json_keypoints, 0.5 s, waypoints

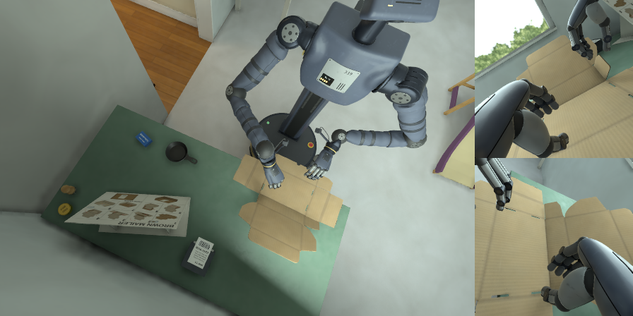R 492 -10 916, -1 -2 -100, 43 90 -3, 26, tips 15 26 124, 21 67 126, 4 67 125, -12 67 122, -28 70 109. L 366 133 878, 50 -16 -85, -87 -4 -50, 40, tips 15 -19 124, 21 -74 125, 4 -74 125, -13 -75 121, -27 -77 110. Base. Camera 794 -101 1981, -27 -9 -96, -48 87 5
{"right": {"points": [493.5, -6.6, 1035.9, 481.8, -30.3, 916.6, 501.5, 11.0, 915.3], "thumb": [15.2, 26.5, 124.4], "index": [21.0, 67.1, 125.7], "middle": [3.6, 67.4, 125.2], "ring": [-12.5, 67.5, 121.9], "little": [-27.7, 70.1, 109.4]}, "left": {"points": [306.1, 151.7, 979.9, 339.9, 131.7, 862.5, 392.2, 134.0, 892.7], "thumb": [15.5, -18.8, 124.1], "index": [20.8, -74.2, 125.1], "middle": [4.1, -74.3, 125.1], "ring": [-12.7, -74.5, 121.4], "little": [-27.0, -77.3, 109.5]}, "base": [0.0, 0.0, 0.000]}

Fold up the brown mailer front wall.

{"right": {"points": [489.3, 6.3, 1036.8, 478.1, -17.8, 917.6, 497.1, 24.3, 916.2], "thumb": [15.3, 26.2, 124.7], "index": [21.4, 66.7, 124.8], "middle": [3.4, 67.7, 125.1], "little": [-27.6, 69.4, 109.5]}, "left": {"points": [297.9, 159.5, 980.1, 332.5, 140.2, 863.0, 383.8, 143.6, 892.6], "thumb": [15.5, -19.5, 123.8], "index": [20.7, -74.6, 125.2], "middle": [4.1, -74.4, 125.1]}, "base": [4.2, 0.0, -0.010]}
